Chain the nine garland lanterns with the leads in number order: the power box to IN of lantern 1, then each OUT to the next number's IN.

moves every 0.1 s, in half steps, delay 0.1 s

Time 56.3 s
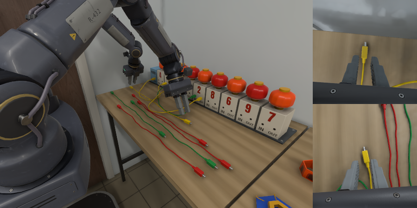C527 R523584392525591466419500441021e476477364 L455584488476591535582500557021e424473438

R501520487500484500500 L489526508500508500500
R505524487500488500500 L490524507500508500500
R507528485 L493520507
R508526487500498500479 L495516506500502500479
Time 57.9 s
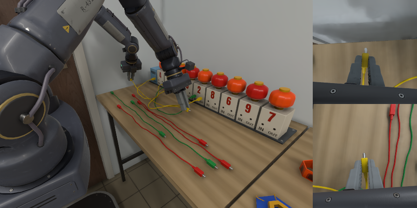C527 R523574392532591474435502424011e472468358 L454574490482590540592501540011e418466436

R485462555504464499500 L528462495500536507500
R489480557506464498500 L534478496501536504500
R491490563506464498500 L537490496501538504500
R493496562507464500500 L537496496501538504500
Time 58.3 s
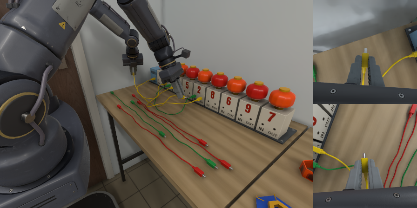C527 R520569403537592485454505412011e471466357 L460569489488589543598504518011e417464434

R491498560506464501500 L538498498501536504500e501510509
R491498560506464498500 L536498499502536503500e500510510
R491500560506466498500 L535498497502538503500
R493500562507464500500 L537498496502538506500
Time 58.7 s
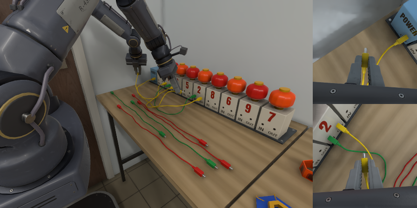C527 R518569418540592500481509402011e471468359 L468569489499589546599508487011e416465436

R494498561506464501500 L536498499502538506500
R493498559506464498500 L538498498501536504500
R491500560506464498500 L536500499501538504500
R491502563506464498500 L537502496501538504500
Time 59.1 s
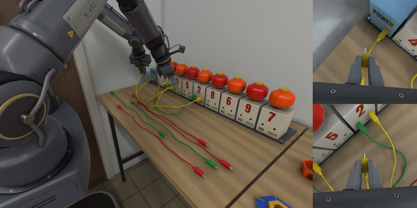C527 R517569431539591514507512401011e474472361 L476569489507589546591512462011e417467437

R493510562506466501500 L538510498502536503500
R495522562506464501500 L539520499502538503500
R499534557507464500500 L538534502502538506500
R503542552506464498500 L536542502502536506500
